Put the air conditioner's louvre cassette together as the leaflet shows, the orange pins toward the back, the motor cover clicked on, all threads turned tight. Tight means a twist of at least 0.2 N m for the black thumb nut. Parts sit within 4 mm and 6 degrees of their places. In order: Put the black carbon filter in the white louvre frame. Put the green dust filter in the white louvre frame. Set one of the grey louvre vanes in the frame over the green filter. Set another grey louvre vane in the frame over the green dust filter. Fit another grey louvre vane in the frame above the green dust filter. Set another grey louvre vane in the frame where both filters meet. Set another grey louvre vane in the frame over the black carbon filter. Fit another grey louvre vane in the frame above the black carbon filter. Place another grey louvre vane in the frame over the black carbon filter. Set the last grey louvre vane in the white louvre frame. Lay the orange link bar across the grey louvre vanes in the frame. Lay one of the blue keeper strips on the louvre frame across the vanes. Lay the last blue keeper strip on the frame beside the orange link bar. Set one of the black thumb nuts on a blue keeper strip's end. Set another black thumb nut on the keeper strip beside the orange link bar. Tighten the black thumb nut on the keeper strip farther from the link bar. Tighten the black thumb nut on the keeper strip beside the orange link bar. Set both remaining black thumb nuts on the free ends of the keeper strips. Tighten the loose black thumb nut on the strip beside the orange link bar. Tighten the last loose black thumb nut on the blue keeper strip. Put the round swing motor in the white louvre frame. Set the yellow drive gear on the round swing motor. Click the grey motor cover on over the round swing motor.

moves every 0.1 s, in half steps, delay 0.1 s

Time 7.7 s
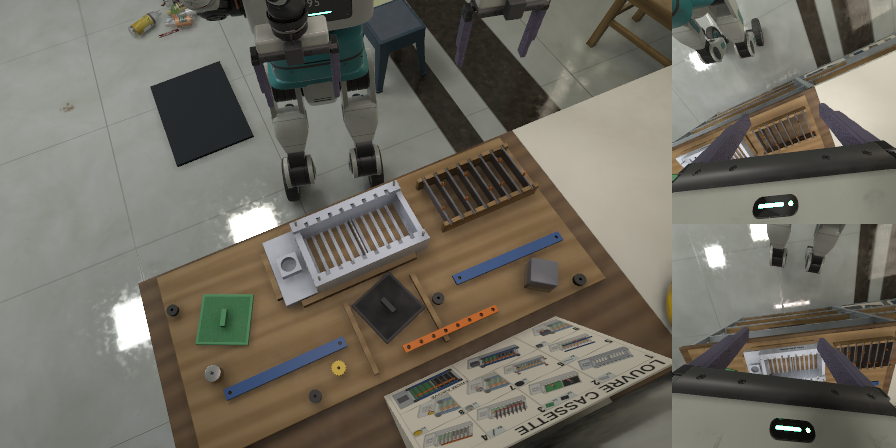C564 R472678418500600500599500514128e408624454 L573682444500600500599500514128e588630517

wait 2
L502498502498498502500
L506498504498494502500
L510498507496492504500
L512496507494488506500
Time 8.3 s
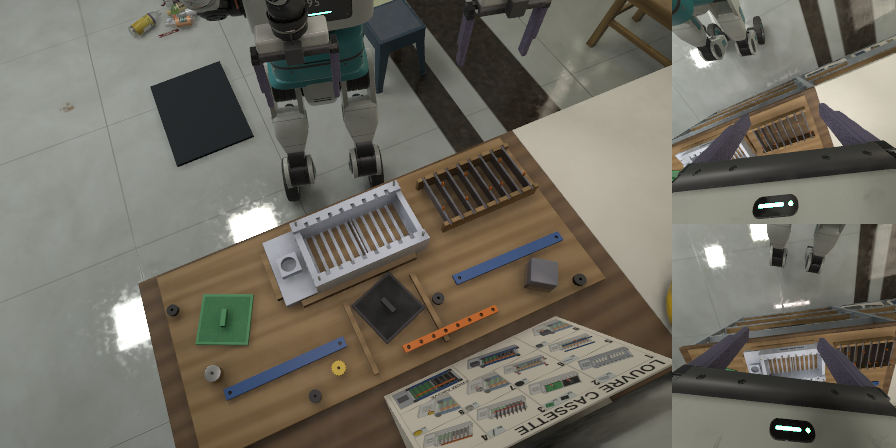C564 R472678418500600500599500514128e408624454 L574682445499600498599502517128e588630518

L513496509493484508500e510510527
L515496511491482509500e510512533
L515496513489480511500e515520537
L515498513489478513500e517528539
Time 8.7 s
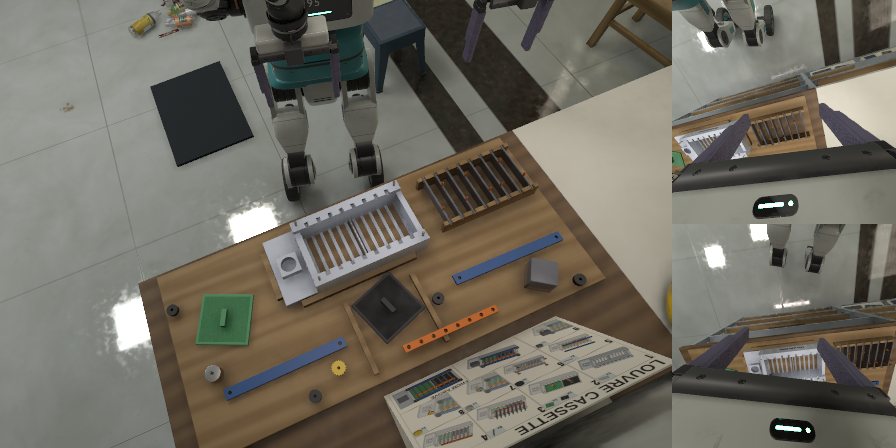C564 R472678417500600500599500514128e408624454 L577681447493599491595510528128e591633523

L513500513489476515500e519532539
L509502513489474519500e521538540
L507502511488474521500e521544538
L504504506488476525500e522550534
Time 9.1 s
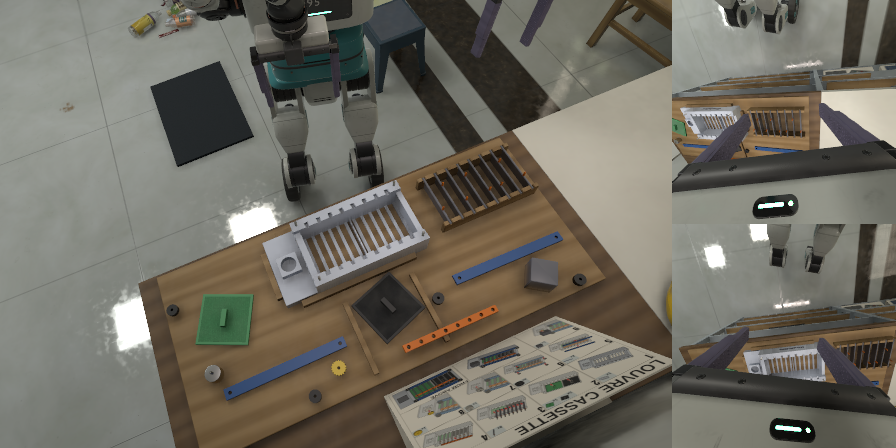C564 R472678418500600500599500514128e408624454 L580681449482596480586525544128e595640532

L496504502488478527500
L488506497490478527500
L480506493490480529500
L471504490492484531500
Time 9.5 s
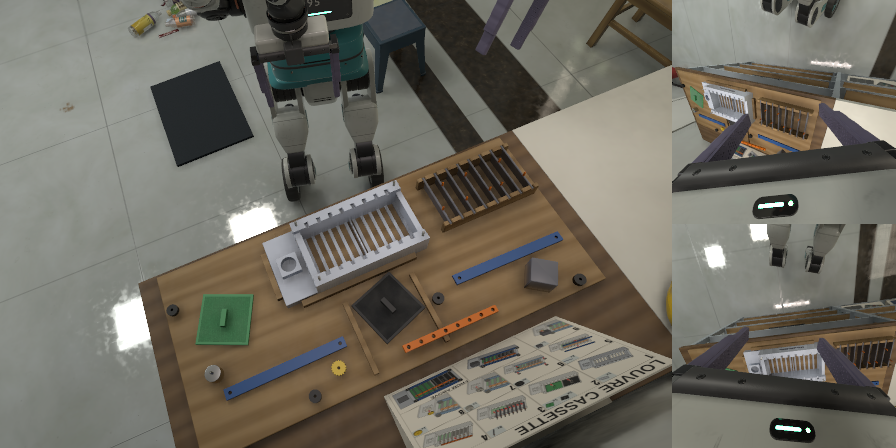C564 R472678418500600500599500514128e408624454 L578682449467589468570546555128e601653539

L463500485494488534500
L457500481496490532500e515558489
L453502481498496528500e516560477
L449508482498502522500e517560465
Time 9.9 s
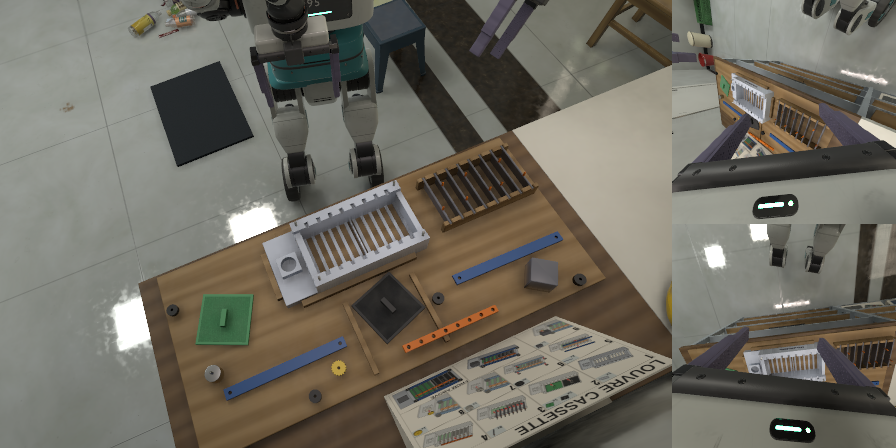C564 R472678418500600500599500514128e408624454 L570682446450577460552563558128e605667538

L449514482501508514500
L453522485504514506500
Re498500500 L457532487504520500500e506534442
Re500500500 L461538489505524492500e502520442
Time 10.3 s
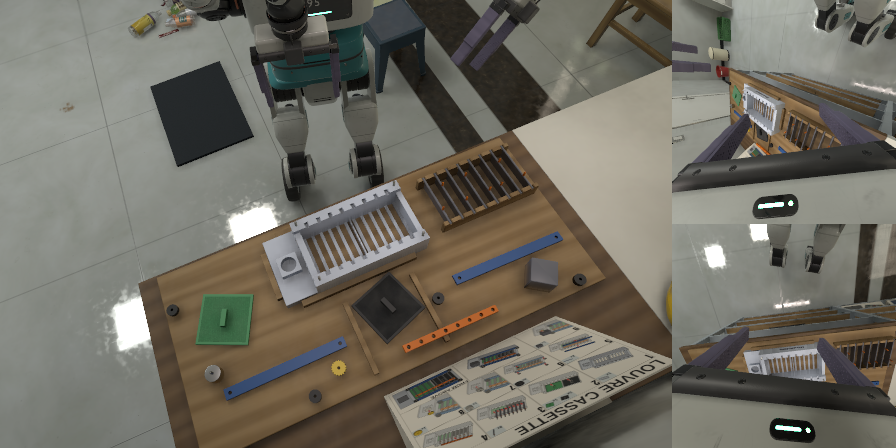C564 R472678418500600500599500514128e408624454 L559686442440573466550567555128e607679528

L463540489505528484500e501510436
Re498498500 L467542492506528478500e497502434
Re500502500 L472538494506528476500e494494437
Re502504500 L476532496506528474500e492486439
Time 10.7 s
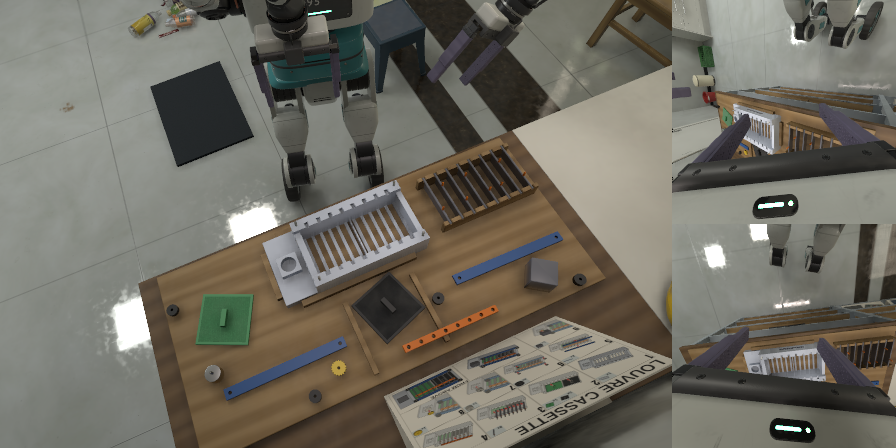C564 R472678417500600500599500513128e408624454 L551695440445581481569557545128e607682515

L482528495504526472500e488480445
L488522495504524470500e486472449
L492518495504522470500e485466453
L498512496502520470500e485468459
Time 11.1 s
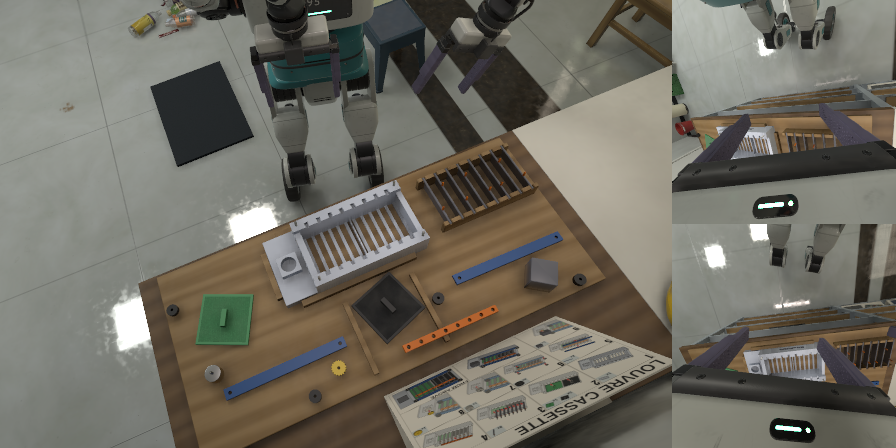C564 R472678418500600500599500513128e408624454 L547701439461592494587539531128e604678502

L504508496502516470500e484466465
L506504496502514472500e486468471
L508502497502512474500e486470475
L510500497502510476500e487472481
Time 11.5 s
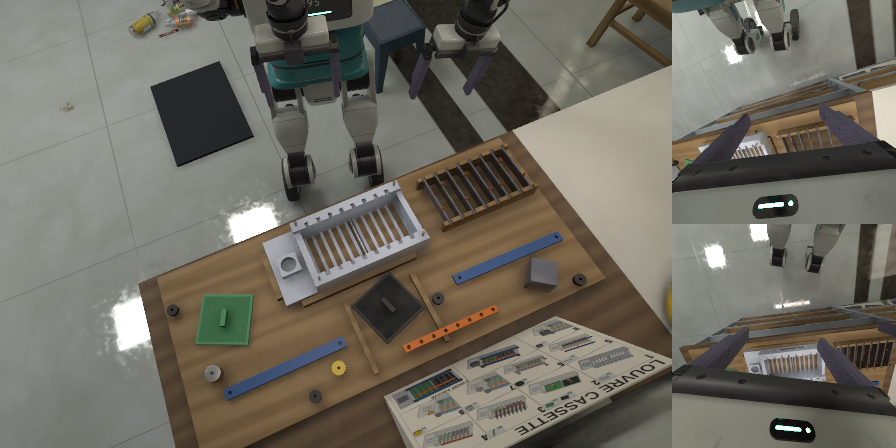C564 R472678418500600500599500514128e408624454 L548702438482598499596518520128e601671494

L510496497499508480500e489476485
L510496499501506484500e491478489
L508498499501506488500e492482493
L506498498501504490500e494486496
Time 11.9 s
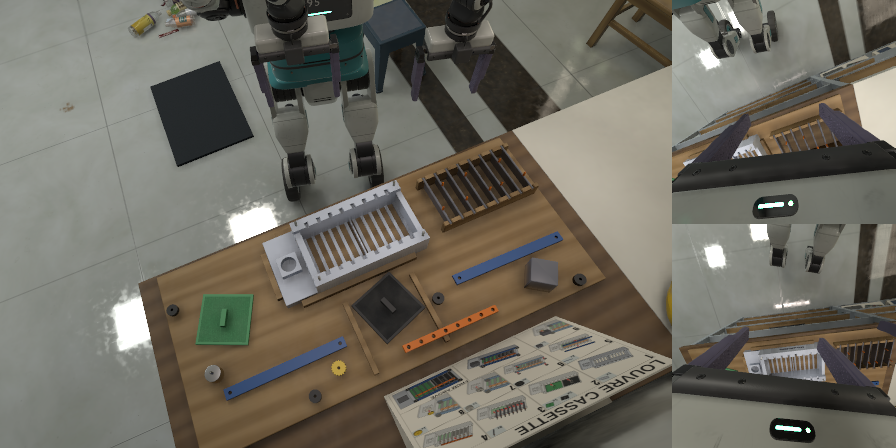C564 R472678418500600500599500514128e408624454 L550702438496600500599504515128e598665491

L504498500
L502498500500500498500
hold
hold
hold
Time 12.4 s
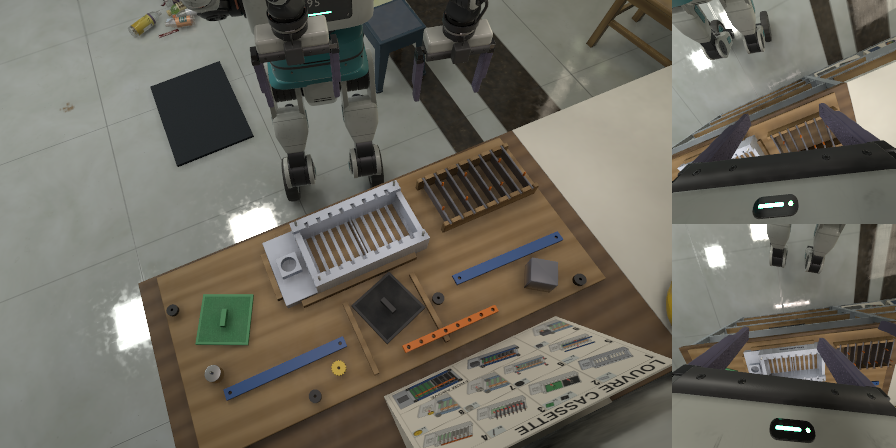C564 R472678418500600500599500514128e408624454 L551702438500600500599500514128e597663490

B506500496
B518500490
B532500482
B543499475
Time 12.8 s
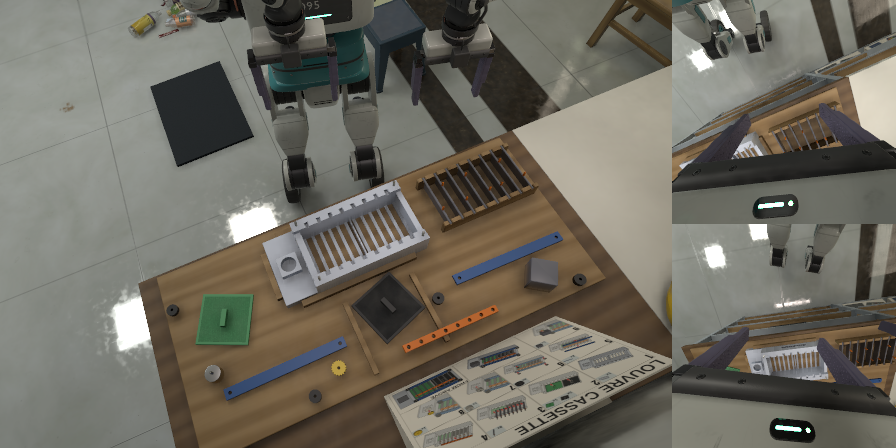C564 R471678413500600499599500512128e407624452 L550701432500600500599500512128e597663485

R498502496 L498502496 B552498470
B559498467
B562498465
B560498465
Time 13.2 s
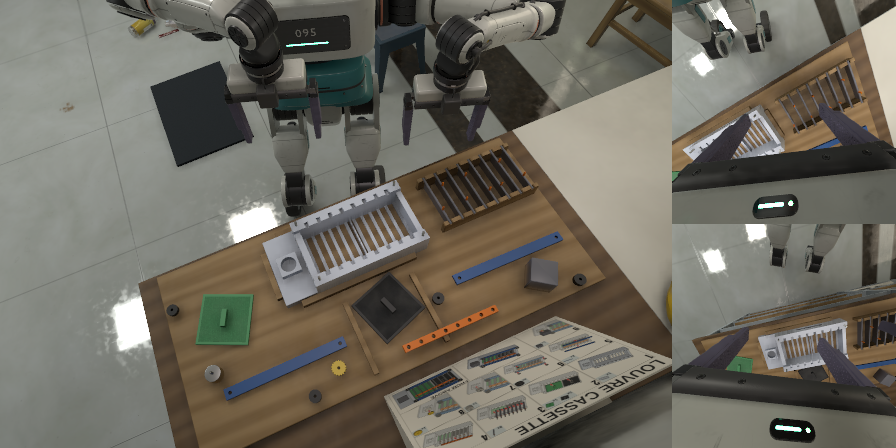C564 R462678389500600500600500502128e403624435 L542701401500600500600500502128e595663452

B556498467
B549499471
B540499477
B528499483
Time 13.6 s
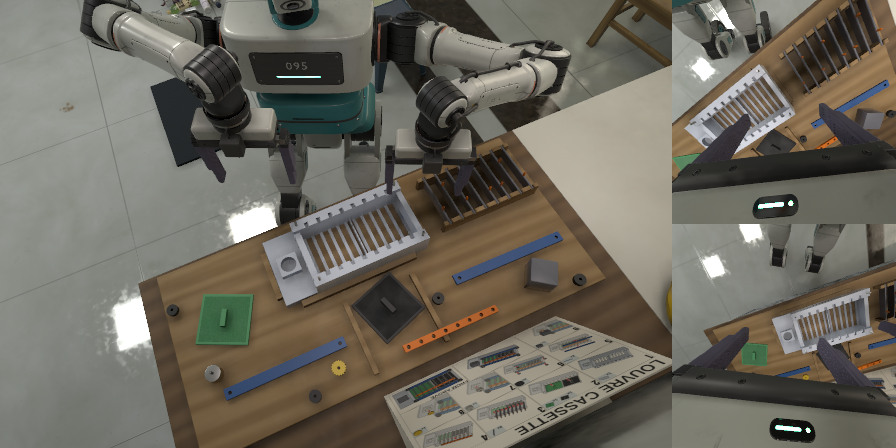C564 R451678367500600500600500493128e396624418 L532702370500600501600500493128e589663415

R502498504 L502498504 B515500491
hold
hold
hold
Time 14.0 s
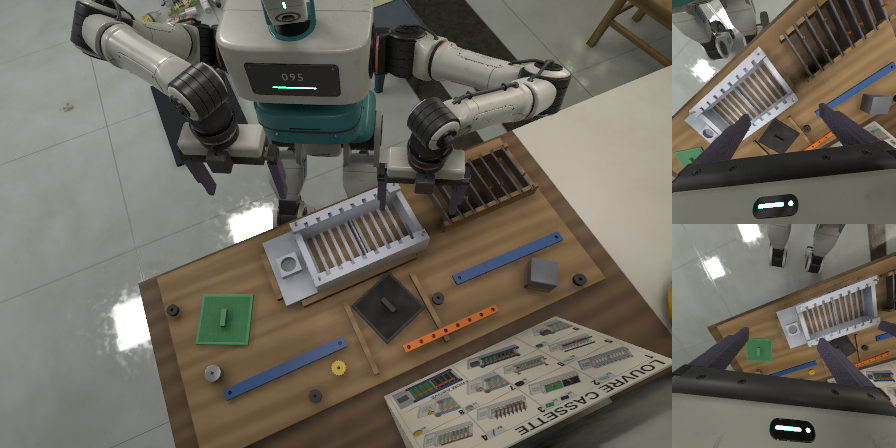C564 R448678362500600500600500490128e394624412 L529702363500600500600500490128e586663403

hold
hold
hold
hold
R489498483500500500460 L493496481500494500460e489488491
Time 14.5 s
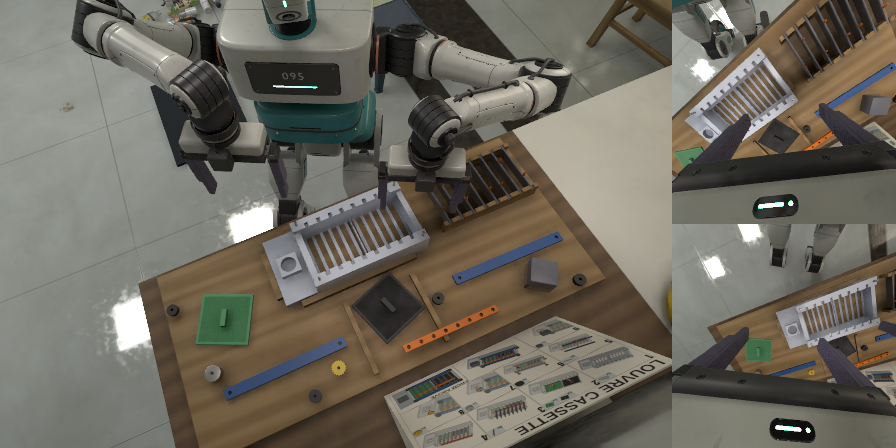C564 R448678362500600500600500490128e394624412 L529701364500600500600500490128e586663404

R477500462500500500460 L483496457500486500460e475474482
R464518439500498500460 L473510430500472500460e462464473
R453536425500496500460 L466528409500460500500e449476458
R448552414500496500460 L465546399498450500460e443496450
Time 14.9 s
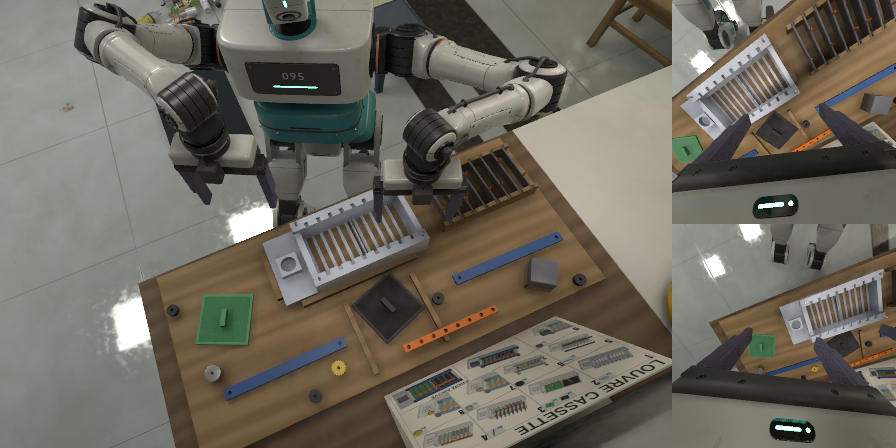C564 R443679355500600500600500491105e394627409 L526702355500600501600500502127e581658400

R448562414500498500460 L465560397498444500460e440508448
R452572418500498502460 L467572405498442500460
R455578423498496502469 L470584416496444500474
R459588429498496500500 L478596436496450500500
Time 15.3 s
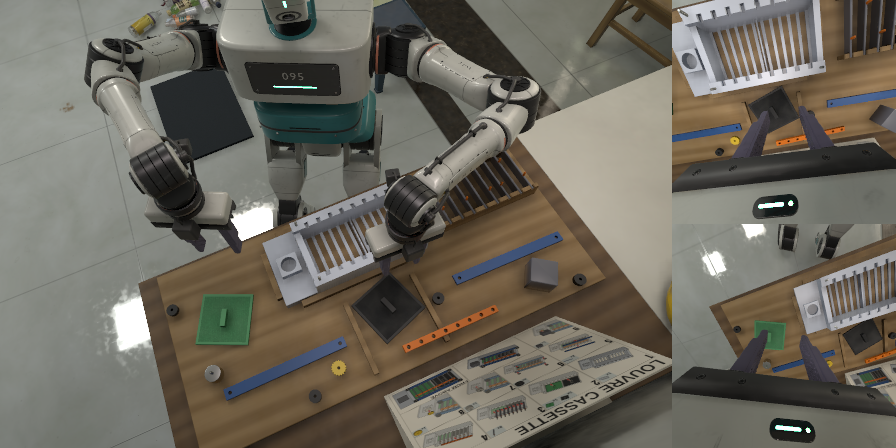C564 R432692336500600501600500493050e395638400 L518714334500600501591499541047e568659388

R462594437498496500500 L485598457498460500500
R468600446498496500500 L492580477498476500500
R473604456498496502500 L496556494498490500500
R482604471 L500530500
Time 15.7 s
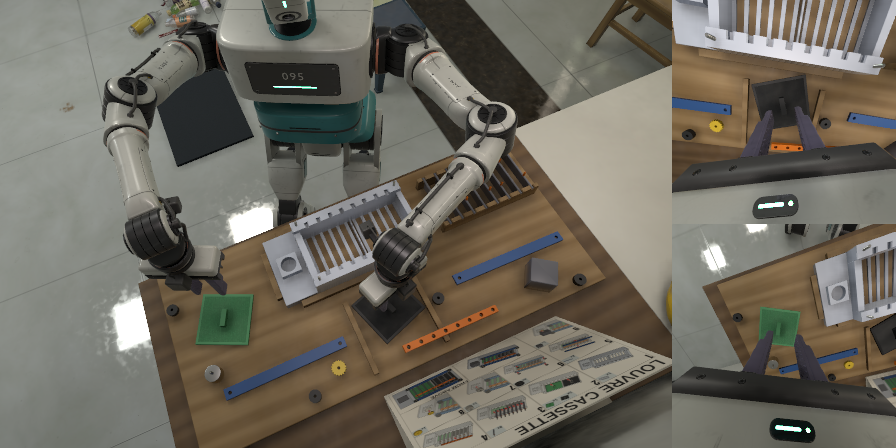C564 R424713322500600501600500496040e397652392 L515733323500600501575499566040e561667382

R489600481498498500500 L500510500
R495578490e495530492
R498554498
R502526500
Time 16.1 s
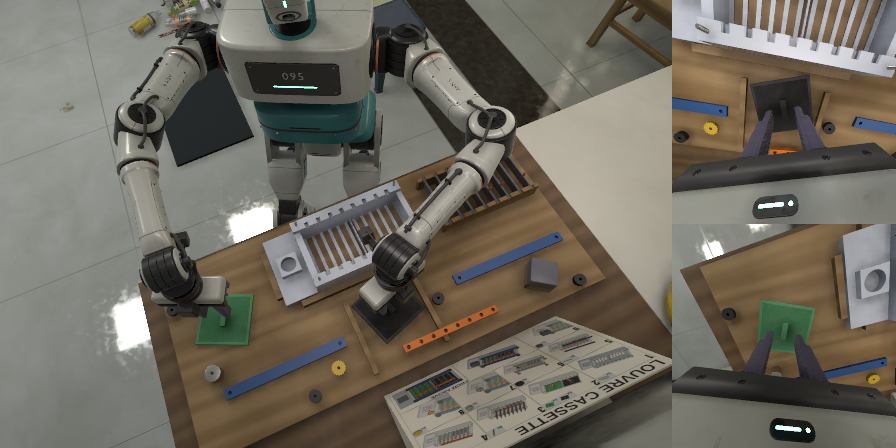C564 R420734318500600500600500498040e396663389 L514737323500600500575500567040e561669382

R500508500
hold
hold
hold
hold
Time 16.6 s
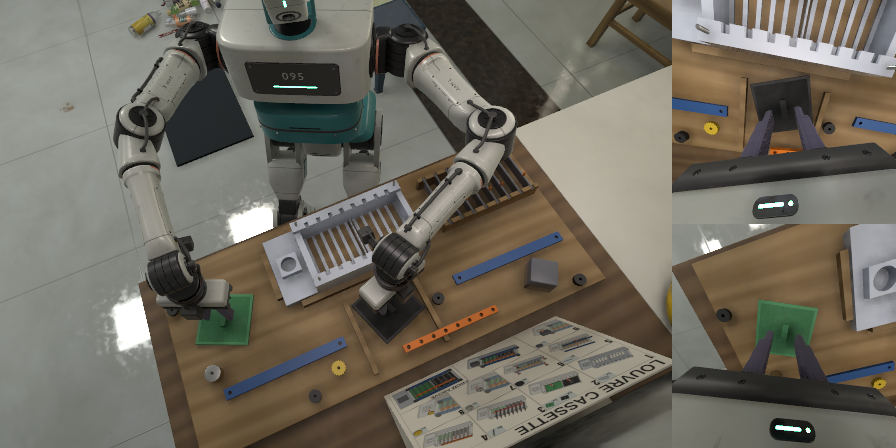C564 R421737318500600500600500498040e396664389 L514737323500600500575500566040e561669382

L498510502
L498522502500498502500
L498532502
L500532500
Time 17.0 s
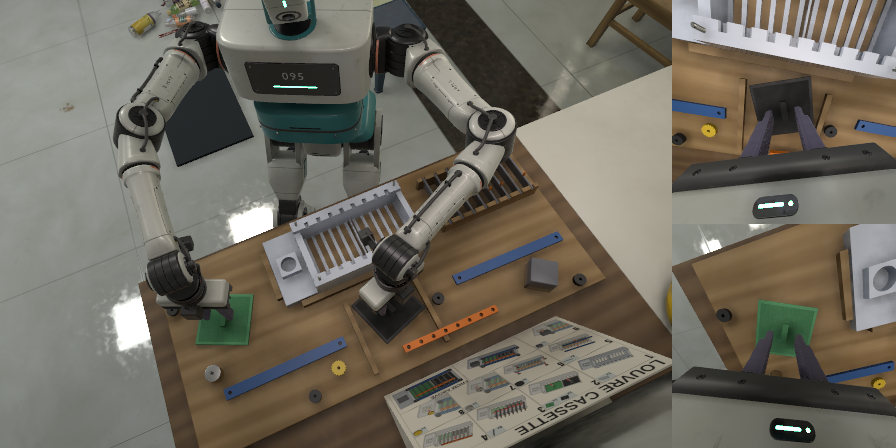C564 R421737318500600500600500498040e396663389 L514740324499600500574500567040e562670382

L500528500
L500522500500500500468
hold
hold
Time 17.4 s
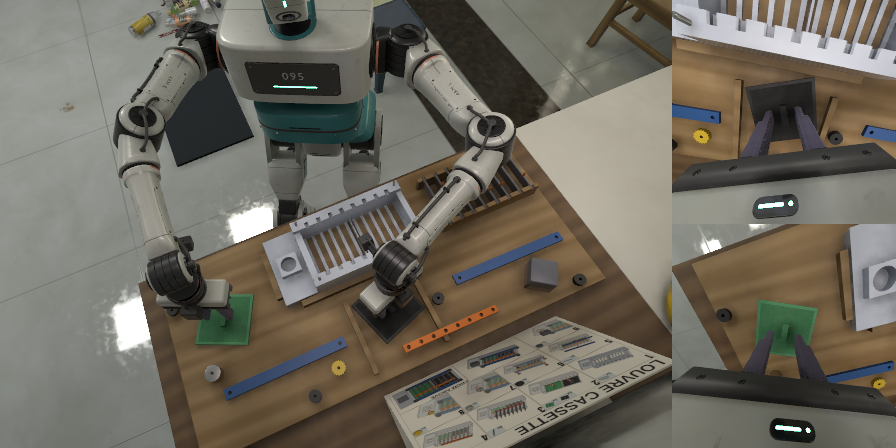C564 R421737318500600500600500498040e396663389 L514746324499600500574500567040e562673382

L500500500
hold
hold
L500496500
L500478500500500500497
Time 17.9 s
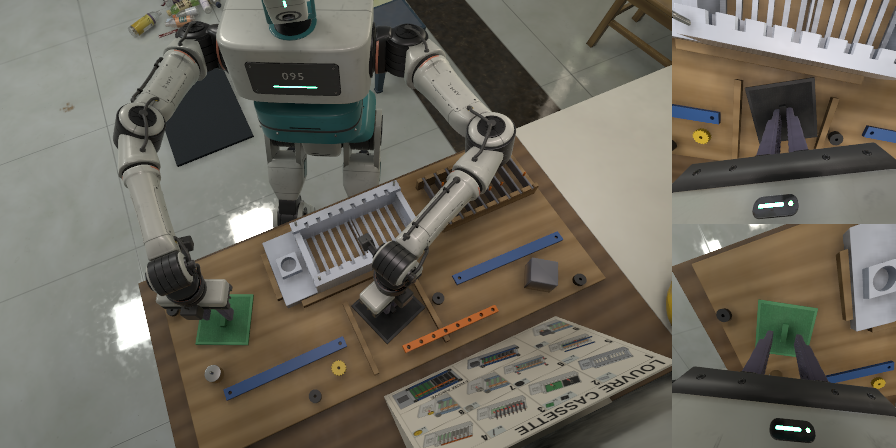C564 R421737318500600500600500498040e396663389 L514746324499600500574500567011e562673382

L500454500500500500497
L500424504500502500497
L501404516500506500504
L499408548500512500500e523452522
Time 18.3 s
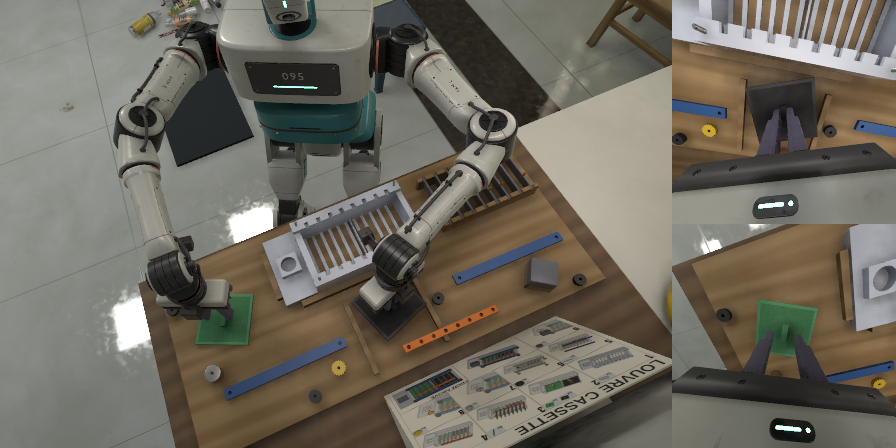C564 R421737318500600500600500498040e396663389 L514736324499600500575501567011e562670383

L498422580500516500500
L497444602502520500500
L498466614502522500500
L498486618502522500500
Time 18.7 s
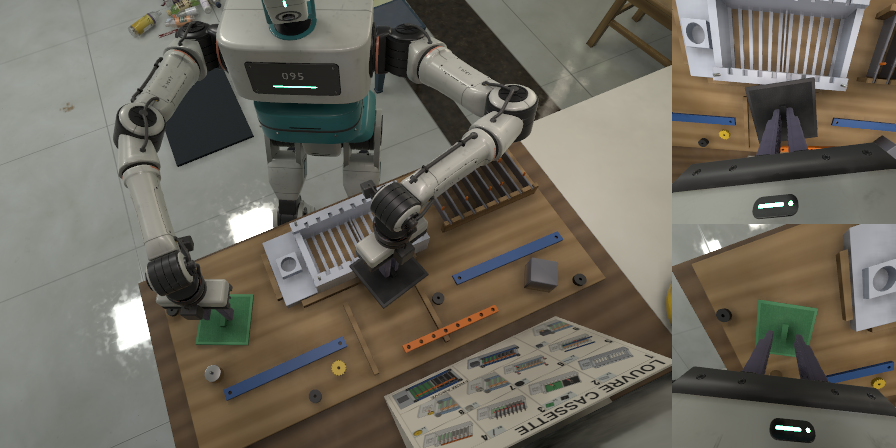C564 R421737318500600500600500498040e396663389 L514719339499600499582501558011e571662389

L496502620504522500500e545500539
L496524610504518500500e538508533
L498544592504514500500e530518524
L498552556502510500500e519518513
